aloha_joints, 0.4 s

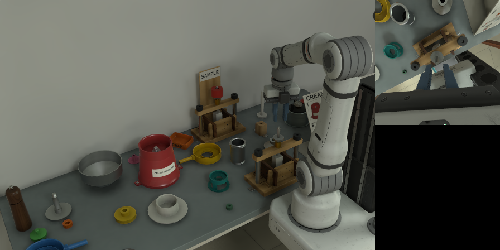R joints 103 -14 131 0 63 8, -3 -280 270, 0 0 -100, -94 35 0, 24. Torso joints 420. Base. Camera 842 789 1065, -35 -78 -52, -89 45 -6
[1.793, -0.245, 2.287, -0.002, 1.099, 0.139, 0.22, 0.420, 0.000, 0.000, 0.000]

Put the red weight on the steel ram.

[1.797, -0.244, 2.286, 0.000, 1.098, 0.134, 0.22, 0.420, -0.050, 0.000, 0.007]
